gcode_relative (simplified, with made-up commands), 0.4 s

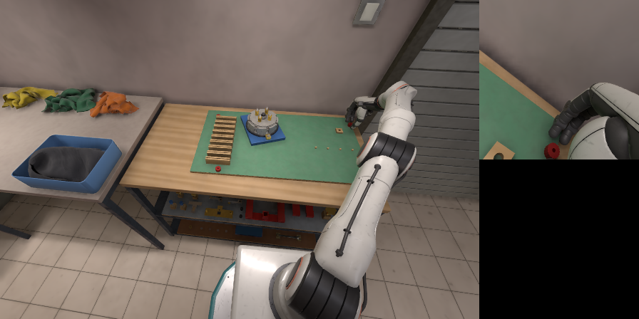R 849 -357 796, 3 -1 -100, 100 2 3, 32, tips 21 40 176, 34 93 178, 9 94 177, -14 57 94, -30 55 85. Base. Head 5 52. Camera 18 162 1466, 62 6 -78, 9 -100 0

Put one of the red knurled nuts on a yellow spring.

G91 G1 X0.0 Y0.0 Z0.0 A0.0 B0.0 C0.0 S17.4
M100 (thumb) -0.1 5.0 0.4
M100 (index) 0.0 -6.9 0.1
M100 (middle) 0.0 -5.6 0.5
